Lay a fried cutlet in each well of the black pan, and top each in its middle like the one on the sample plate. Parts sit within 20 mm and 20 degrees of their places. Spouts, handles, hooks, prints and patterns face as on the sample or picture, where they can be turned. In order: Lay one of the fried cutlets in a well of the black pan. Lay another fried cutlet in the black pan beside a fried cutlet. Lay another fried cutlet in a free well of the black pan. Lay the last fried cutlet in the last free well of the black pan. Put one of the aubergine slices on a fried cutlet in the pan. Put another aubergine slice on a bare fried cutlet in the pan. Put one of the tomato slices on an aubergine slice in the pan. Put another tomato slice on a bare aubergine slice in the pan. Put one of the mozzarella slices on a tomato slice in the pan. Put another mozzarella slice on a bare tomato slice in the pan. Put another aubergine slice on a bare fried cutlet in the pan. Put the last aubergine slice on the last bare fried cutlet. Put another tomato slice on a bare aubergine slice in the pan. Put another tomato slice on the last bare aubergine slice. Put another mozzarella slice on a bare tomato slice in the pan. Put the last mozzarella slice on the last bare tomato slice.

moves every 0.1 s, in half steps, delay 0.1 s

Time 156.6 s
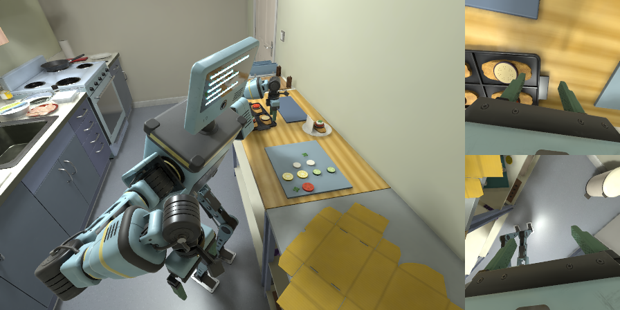C538 R470642319500600500449500414110e401622314 L554684572501600501510501401067e481650583

L527500394
L527500394
L527502394499500502500
L524500395
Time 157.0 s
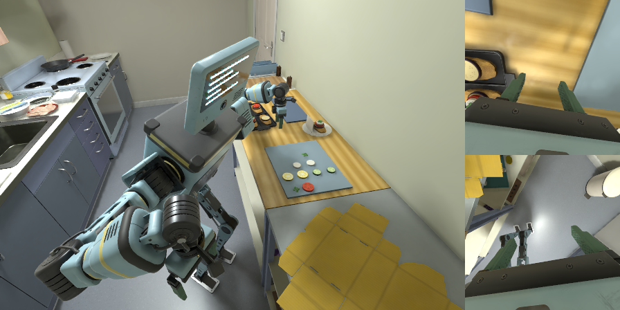C538 R470642319500600500449500414110e401622314 L560684548501600500510500401067e496648583

L522500394
L522500394
L522500394
L521500393
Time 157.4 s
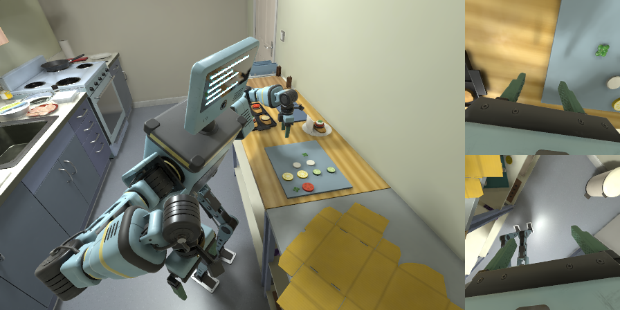C538 R470642319500600500449500414110e401622314 L565684525500600501510501401067e516644579

L518500394
L518500394
L518500394
L518500394
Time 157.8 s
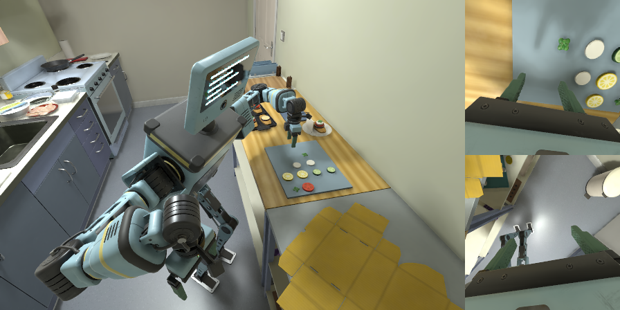C538 R470642319500600500449500414110e401622314 L569684501500600501510501400067e538637568

L516500393
L516500393e579478415
L514500392
L512502393
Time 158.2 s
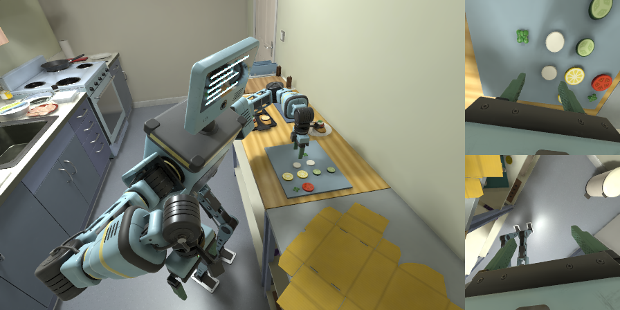C538 R470642319500600500449500414110e401622314 L572684477500600501510500401067e556631549

L512502393
L511508395
L510516396
L508530409
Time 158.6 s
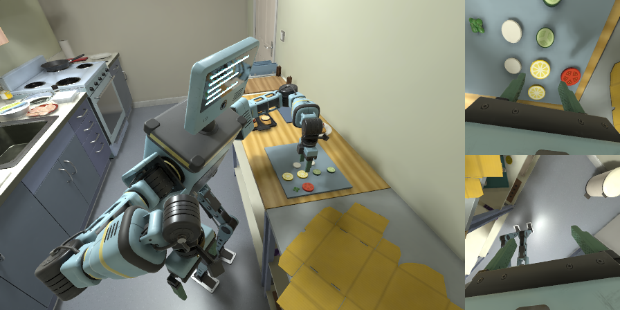C538 R470642319500600500449500414110e401622314 L575685454500600500510500401067e567627527

L506544433e520496433
L505546460e510498456
L502538483
L500526496
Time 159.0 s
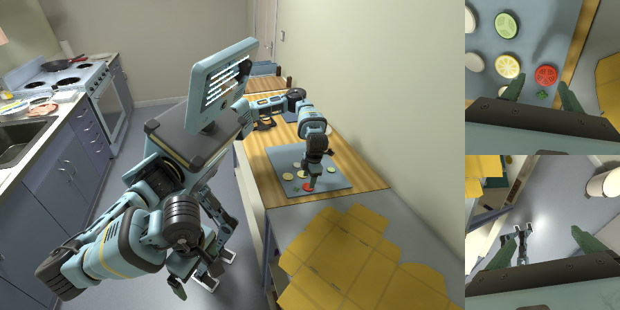C538 R470642318500600500449500414110e401622314 L576694441501600500510500400067e570627516

hold
hold
hold
hold
L503504499499500502492
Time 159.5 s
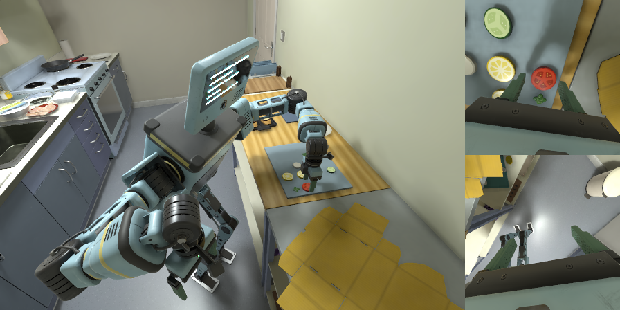C538 R470642319500600500449500414110e401622314 L576696441501600500510500400067e570628516

L505508496
L504516497
L501520498
L500518500
